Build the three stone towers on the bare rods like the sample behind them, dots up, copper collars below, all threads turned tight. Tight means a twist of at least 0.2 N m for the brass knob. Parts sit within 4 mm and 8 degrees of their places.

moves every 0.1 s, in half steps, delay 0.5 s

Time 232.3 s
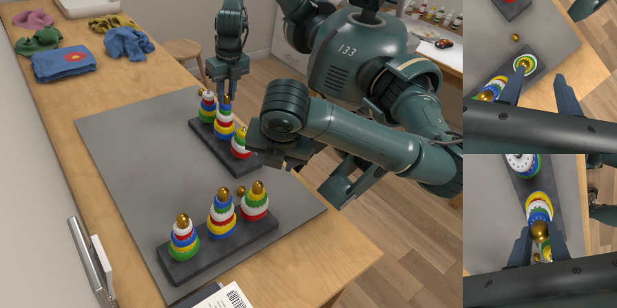C544 R503629440500600500590500544024e516549509 L528614362513591538595500468043e592589339

R500500500500388500500
R502500499500388500500
R500500500500388500500
R500500500500386500500
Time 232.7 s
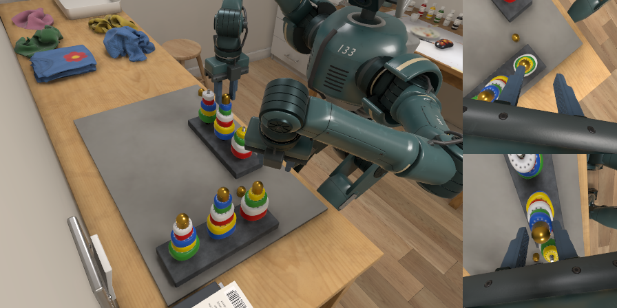C544 R503629440500600500580500560035e514550510 L528614362513591538595500468043e592589339

R500500500500386500500
R500500500500388500500e485524506
R500500500499388498500
R500500500499388498500
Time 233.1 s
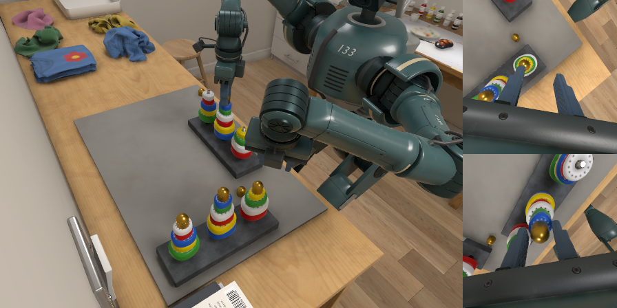C544 R503629440500600500509500600035e508557512 L528614362513591538595500468043e592589339

R499500498498386501500
R500500500498386501500e489522501
R500500500500386500500
R500500500500388500500
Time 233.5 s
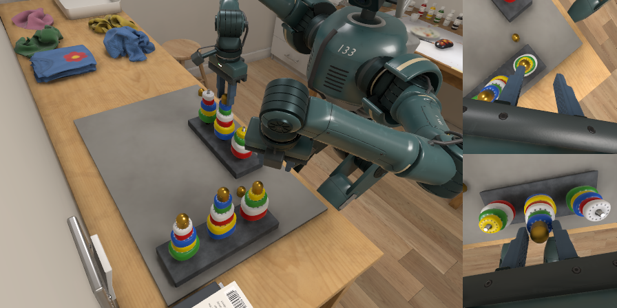C544 R503629440500600500432499573035e504563514 L528614362513591538595500468043e592589339

R500502500500386500500
R502500499500386500500e491520500
R500500500500386500500
R500500500500386500500
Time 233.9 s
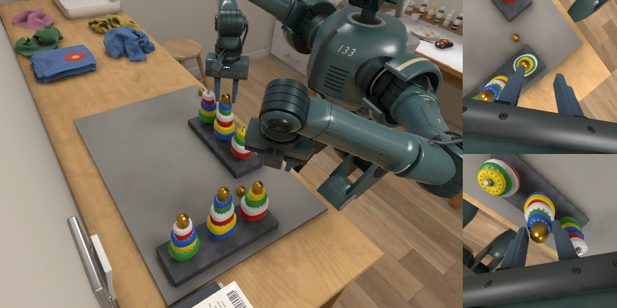C544 R503629440500600500400500498035e501569515 L528614362513591538595500468043e592589339

R500500500500388500500
R500500500500388500500e495516498
R500500500500386500500
R500500500500386500500
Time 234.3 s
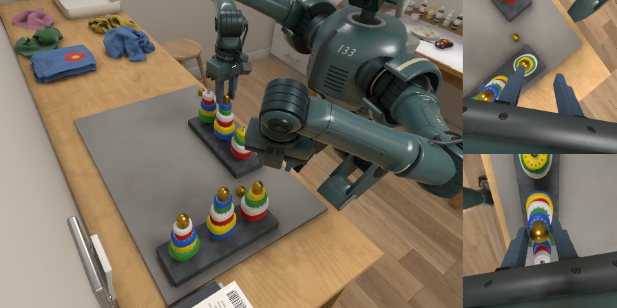C544 R503629440500600500434500425035e498574515 L528614362513591538595500468043e592589339

R500502500500386500500
R500500500500386500500
R500500500500392500500e497510499
R500500500500406500500
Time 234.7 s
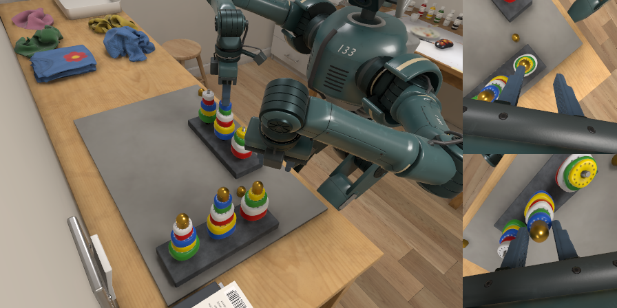C544 R503629440500600500512500401035e497579515 L528614362513591538595500468043e592589339

R500500500500426500500
R500500500500458500500
hold
R500500500500498500500
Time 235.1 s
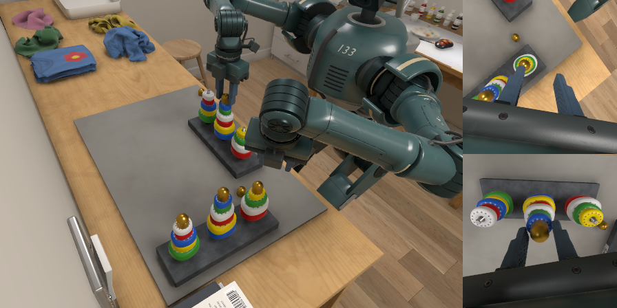C544 R503629440500600500582500442035e496583514 L528614362513591538595500468043e592589339

hold
R500500500500506500465
R500500500500528500500
R500500500500556500500
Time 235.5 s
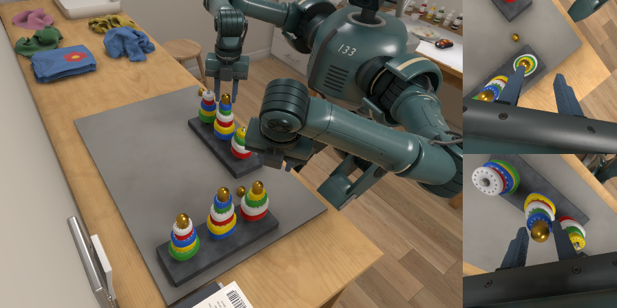C544 R503629440500600500600500493035e495585514 L528614362513591538595500468043e592589339

R499500498500584500500
R499500498500604500500e505480502
R500500500500612500500
R500500500500614500500
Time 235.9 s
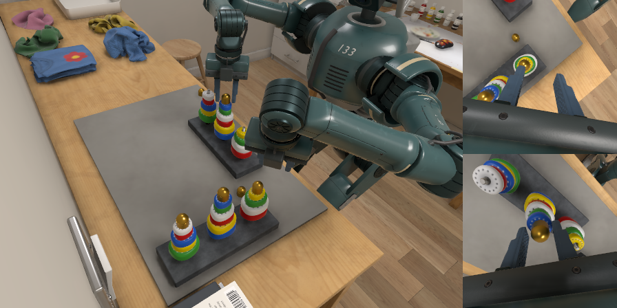C544 R503629440500600500600500492033e495585514 L528614362513591538595500468043e592589339

R500500500500612500500
R500500500502614499500e507478501
R499500498502614499500
R499500498500614500500
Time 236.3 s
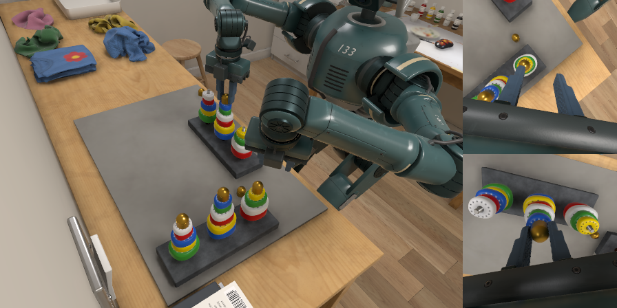C544 R503629440500600500580500440025e496583514 L528614362513591538595500468043e592589339

R499500498501614502500
R499500498500612500500e509474500
R499500498500612500500
R499500498500612500500
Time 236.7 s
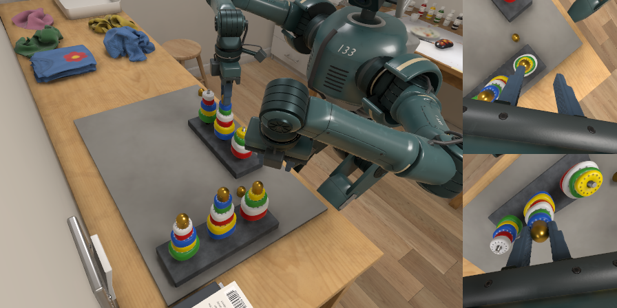C544 R503629440500600500509500400025e497579515 L528614362513591538595500468043e592589339

R499500498500614500500
R499500498502614499500e514472497
R499502498502614499500
R499502498501612502500
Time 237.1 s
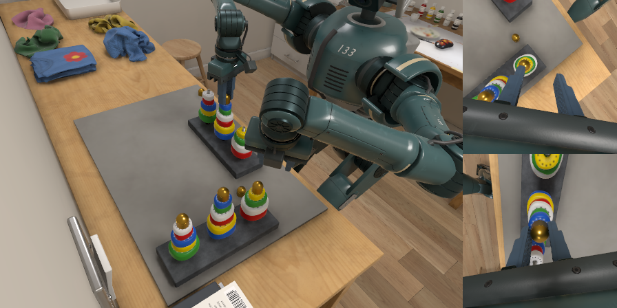C544 R503629440500600500432500427025e498574515 L528614362513591538595500468043e592589339

R499502498501614502500
R499502498500614500500
R498502501500614500500e518468495
R500502500500614500500
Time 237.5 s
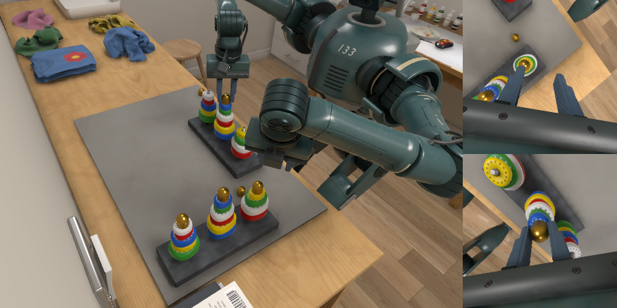C544 R503629440500600500400500502025e501569515 L528614362513591538595500468043e592589339

R500502500502612499500
R500502500502614499500
R500502500503612501500
R500502500501612502500e529466487
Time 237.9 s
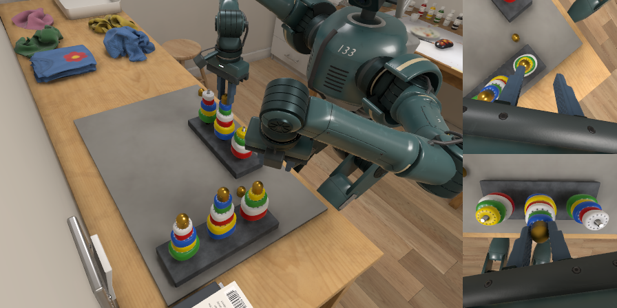C544 R503629440500600500434500575025e503564514 L528614362513591538595500468043e592589339

R500502500500614500500
R500502500500612500500
R500502500502594499500
R500502500503568501511
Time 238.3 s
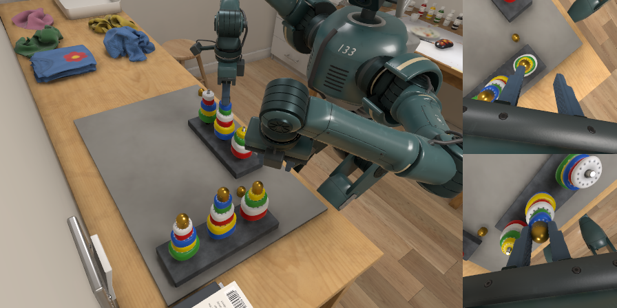C544 R503629440500600500512500599025e508557513 L528614362513591538595500468043e592589339

R499502498500514500500
R499500498500458500500
R498500501500418500500
R500500500500396500500
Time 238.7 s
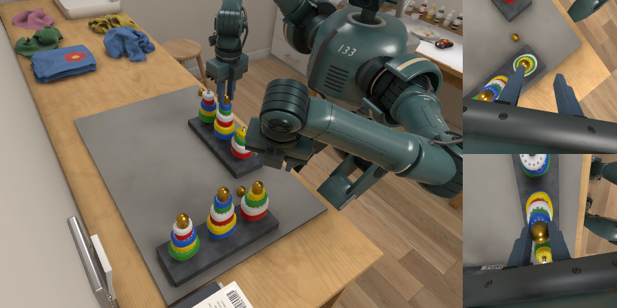C544 R503629440500600499581500558024e514551510 L528614362513591538595500468043e592589339

R500500500500388500500
R500500500500386500500e476528511
R500500500499386498500
R500500500499386498500
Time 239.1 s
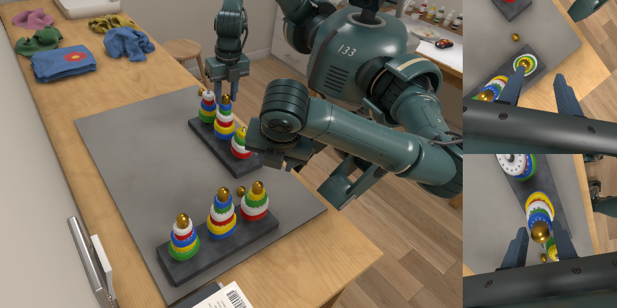C544 R503630440500600500589500546035e515550509 L528614362513591538595500468043e592589339

R500500500500386500500
R502500499500388500500
R502500499500388500500e485524506
R500500500497388499500
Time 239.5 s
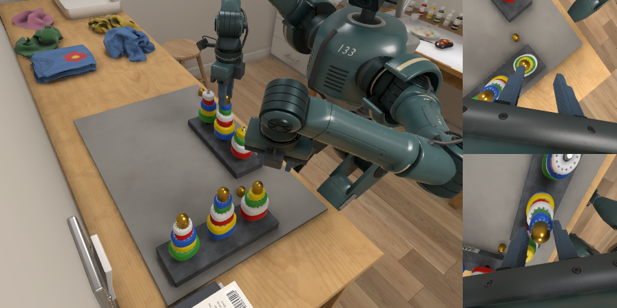C544 R503630440500600500529500596035e509556512 L528614362513591538595500468043e592589339

R500500500498386501500
R500500500500386500500
R500500500500388500500e489522501
R500500500500388500500
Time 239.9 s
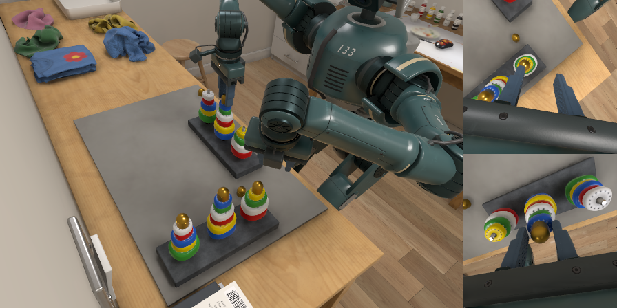C544 R503630440500600501448500586035e504563513 L528614362513591538595500468043e592589339

R500500500500386500500
R500500500500386500500
R500500500500388500500e493520499
R500500500499386498500
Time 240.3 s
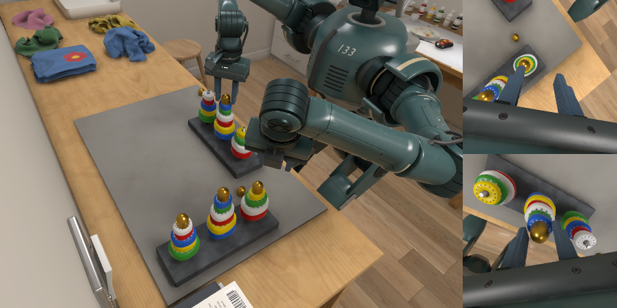C544 R503630440500600500402500519035e501569514 L528614362513591538595500468043e592589339

R500500500500388500500
R500500500500388500500
R500500500500386500500e495514498
R499500498500386500500
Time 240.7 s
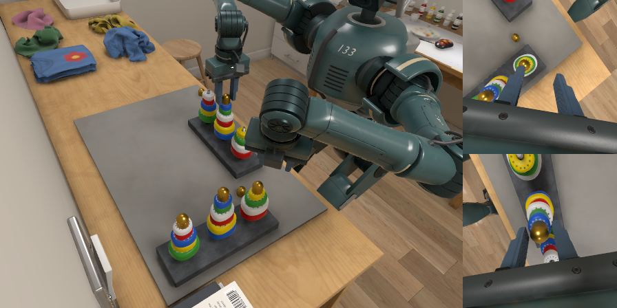C544 R503630440499600500420500440035e499574515 L528614362513591538595500468043e592589339

R500500500500386500500
R500502500500386500500
R500500500500388500500
R500500500500390500500e497512499
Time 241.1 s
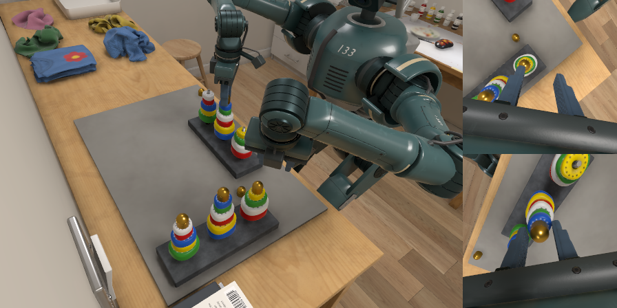C544 R503630440500600500491500400035e497579515 L528614362513591538595500468043e592589339

R500500500500406500500
R500500500500428500500
R500500500500458500500
hold
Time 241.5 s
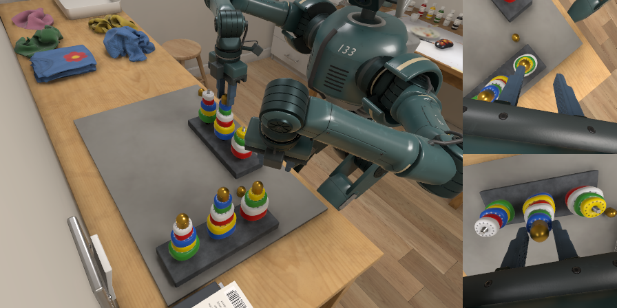C544 R503630440500600500568500427035e496583514 L528614362513591538595500468043e592589339

R502500499500498500500
hold
R500500500
hold
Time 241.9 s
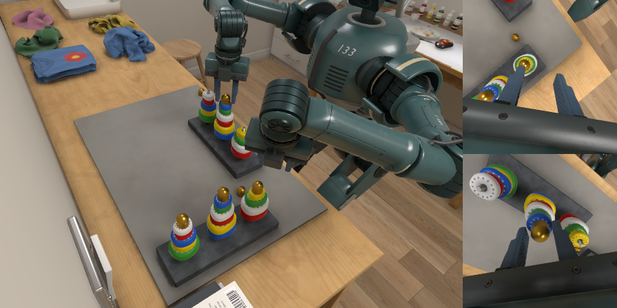C544 R503630440500600500599500487035e495585514 L528614362513591538595500468043e592589339

R500500500500516500465
R500500500500542500500
R500500500500570500500
R500500500500594500500e505482504
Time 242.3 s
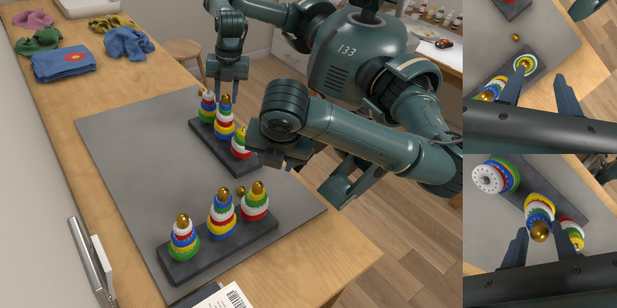C544 R503630440500600500600500494035e495585514 L528614362513591538595500468043e592589339

R500500500500608500500
R500500500500612500500
R500500500500614500500
R500500500500614500500e505480502
